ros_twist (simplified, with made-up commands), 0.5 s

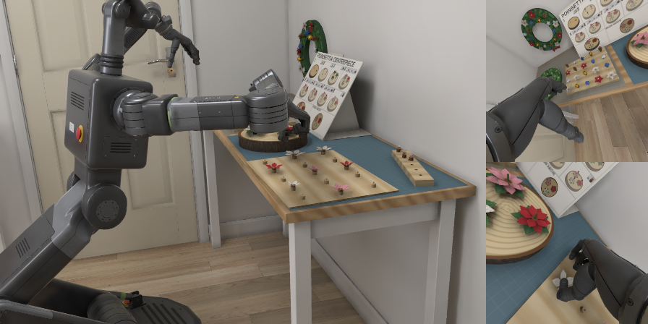R 568 -192 56, 0 -1 -100, 100 5 0, 28, tips 16 17 107, 16 77 108, 6 44 74, -10 40 66, -21 39 59. L 477 395 264, 0 0 -100, -100 0 0, 96, tips 15 12 123, 21 -106 124, 4 -106 125, -13 -107 122, -28 -104 102. Base. Camera -377 -1479 501, 48 82 -30, 85 -52 -5

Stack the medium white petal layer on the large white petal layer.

right_twist: {linear: {x: -0.027, y: -0.062, z: -0.023}, angular: {x: 0.01, y: 0.01, z: 0.30}}
right_gripper: {position: 0.029}
right_thumb: {thumb_x: 0.000, thumb_y: 0.000, thumb_z: 0.000}
right_index: {index_x: 0.000, index_y: 0.000, index_z: 0.000}
right_middle: {middle_x: 0.000, middle_y: 0.000, middle_z: 0.000}
right_ring: {ring_x: 0.000, ring_y: 0.000, ring_z: 0.000}
right_little: {little_x: 0.000, little_y: 0.000, little_z: 0.000}
left_twist: {linear: {x: 0.000, y: -0.001, z: 0.000}, angular: {x: 0.00, y: 0.00, z: 0.00}}
left_gripper: {position: 0.096}
left_thumb: {thumb_x: 0.000, thumb_y: 0.000, thumb_z: 0.000}
left_index: {index_x: 0.000, index_y: 0.000, index_z: 0.000}
left_middle: {middle_x: 0.000, middle_y: 0.000, middle_z: 0.000}
left_ring: {ring_x: 0.000, ring_y: 0.000, ring_z: 0.000}
left_little: {little_x: 0.000, little_y: 0.000, little_z: 0.000}
cmd_vel: {linear: {x: 0.000, y: 0.000}, angular: {z: 0.000}}
